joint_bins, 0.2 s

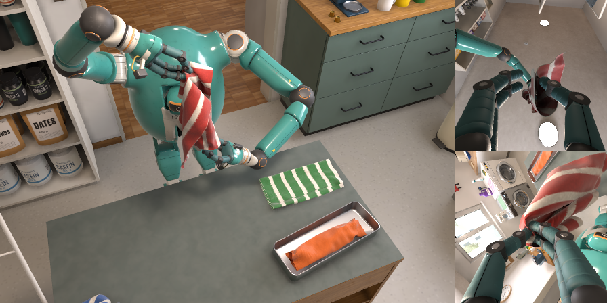R joints 134 54 -72 49 -37 93 -14, 465 -65 1476, 12 75 -65, -42 -56 -72, 0, tips 0 -6 146, 12 5 148, -12 5 147. L joints 67 48 -76 96 45 58 -58, 432 -23 1138, -2 -80 59, 100 -2 0, 26, tips 0 22 145, 12 -21 147, -12 -21 146. Torso joints 484. Base. Camera 1264 -240 2101, -62 22 -76, 34 94 -1

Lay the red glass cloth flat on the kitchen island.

128 128 128 128 128 128 128 0 128 128 128 128 128 128 128 128 128 129 127 130 129 129 124 128 53 128 128 128 128 128 128 128 128 128 128 128 128 128
